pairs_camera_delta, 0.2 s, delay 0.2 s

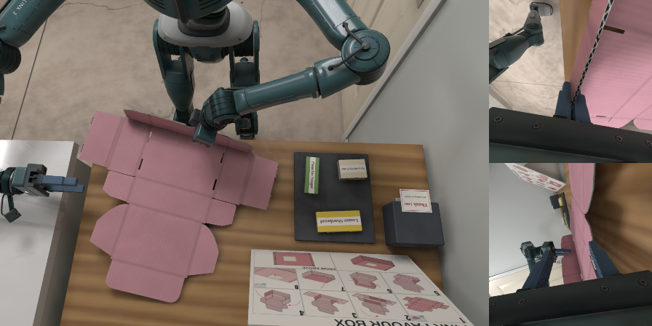R -432 57 825, 97 9 21, -23 31 92, 58. L -128 -83 894, -40 19 90, -24 92 -30, 3. Base. Camera 920, -3 -32 -95

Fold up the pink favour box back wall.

R: position x=-5 y=+1 z=+1 rotation rx=+9.4 ry=+3.8 rz=+3.6 grip=+3 | L: position x=+6 y=-9 z=-13 rotation rx=+2.6 ry=-2.4 rz=+5.3 grip=-2 | base forward=+0 left=+0 turn_left=+0.0
